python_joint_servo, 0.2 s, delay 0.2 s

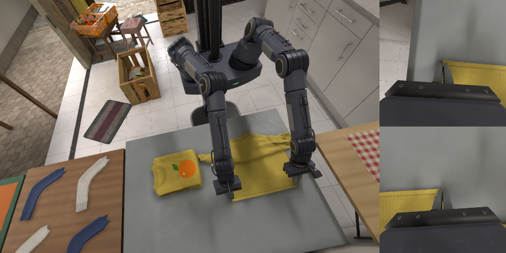R joints -16 86 -43 48 35 31 -12, 738 -155 17, 43 0 -91, 0 -100 0, 3. L joints -8 81 -20 48 -3 28 7, 738 160 19, 42 0 -91, 0 -100 0, 3. Torso joints 573. Base. Camera 866 -241 911, -53 -1 -85, 20 97 -14
right.servo_j([-0.276, 1.500, -0.750, 0.835, 0.610, 0.535, -0.212])
right.gripper.move(0.003)
left.servo_j([-0.134, 1.411, -0.355, 0.836, -0.055, 0.490, 0.114])
left.gripper.move(0.003)
torso.move(0.573)
base.move(0.000, 0.000, 0.000)

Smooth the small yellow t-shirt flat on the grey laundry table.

right.servo_j([-0.275, 1.500, -0.749, 0.836, 0.609, 0.536, -0.214])
right.gripper.move(0.030)
left.servo_j([-0.136, 1.413, -0.360, 0.833, -0.053, 0.494, 0.124])
left.gripper.move(0.030)
